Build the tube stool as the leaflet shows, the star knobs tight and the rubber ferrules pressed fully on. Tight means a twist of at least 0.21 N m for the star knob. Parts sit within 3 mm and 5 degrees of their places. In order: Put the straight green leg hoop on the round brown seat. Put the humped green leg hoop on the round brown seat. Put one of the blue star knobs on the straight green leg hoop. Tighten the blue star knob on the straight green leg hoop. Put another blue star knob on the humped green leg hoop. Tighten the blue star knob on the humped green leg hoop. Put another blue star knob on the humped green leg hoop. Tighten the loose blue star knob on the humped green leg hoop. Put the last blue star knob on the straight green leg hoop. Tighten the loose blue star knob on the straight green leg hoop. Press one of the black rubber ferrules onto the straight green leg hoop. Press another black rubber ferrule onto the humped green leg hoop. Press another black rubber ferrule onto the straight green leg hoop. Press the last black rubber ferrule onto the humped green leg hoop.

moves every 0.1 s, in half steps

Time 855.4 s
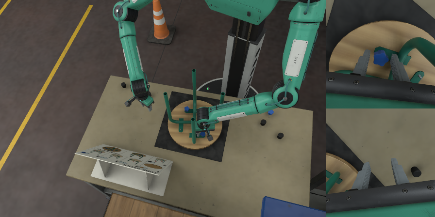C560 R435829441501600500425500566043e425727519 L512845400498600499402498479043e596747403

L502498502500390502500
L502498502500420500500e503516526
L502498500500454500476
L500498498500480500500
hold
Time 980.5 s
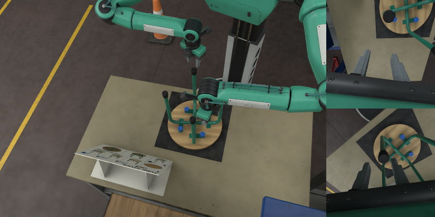C560 R503757460500600500575500434042e417694487 L514750377500600500546500589042e606688363

R503448553
R502470538
R502488516
R502498502
hold
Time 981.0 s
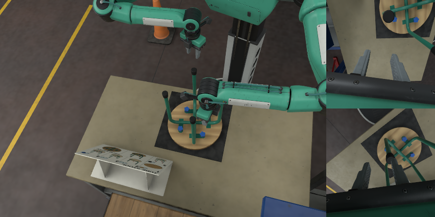C560 R503752466500600500575500434042e415691489 L514750377500600500546500589042e606688363

hold
hold
hold
hold
hold
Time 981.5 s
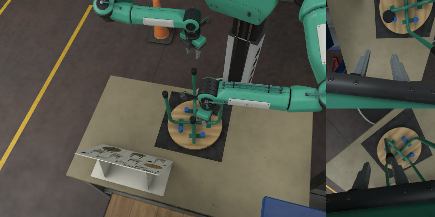C560 R504752466500600500575500434042e415691489 L514750377500600500546500589042e606688363

R502500502
hold
hold
hold
hold
